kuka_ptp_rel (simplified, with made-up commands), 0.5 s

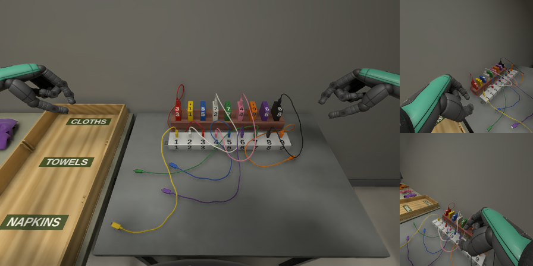R joints -2 50 24 113 96 -73 -5, 423 -301 354, 4 57 -82, 90 33 27, 13, tips 15 27 125, 15 67 126, 6 44 74, -10 40 66, -22 39 59. L joints 3 45 24 115 86 -80 -3, 425 306 360, 6 -48 -88, -91 34 -24, 3, tips 15 -33 124, 16 -59 124, 6 -44 74, -10 -40 65, -21 -39 59. Torso joints 390. Base. Head 0 48. Camera 85 0 646, 66 0 -75, 0 -100 0

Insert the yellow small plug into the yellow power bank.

R: PTP_REL {A1 -0.11, A2 -0.03, A3 0.13, A4 0.12, A5 0.00, A6 -0.01, A7 0.03}
R: GRIP(12.0)
L: PTP_REL {A1 -8.32, A2 0.58, A3 -9.35, A4 9.82, A5 -24.39, A6 9.15, A7 1.00}
L: GRIP(8.8)
L: SET_thumb({thumb_x -1.8, thumb_y 13.6, thumb_z 4.4})
L: SET_index({index_x -2.1, index_y -14.8, index_z 4.5})
L: SET_middle({middle_x 0.0, middle_y -0.1, middle_z 2.6})
L: SET_ring({ring_x 0.0, ring_y 0.0, ring_z 2.6})
L: SET_little({little_x 0.0, little_y 0.0, little_z 2.0})
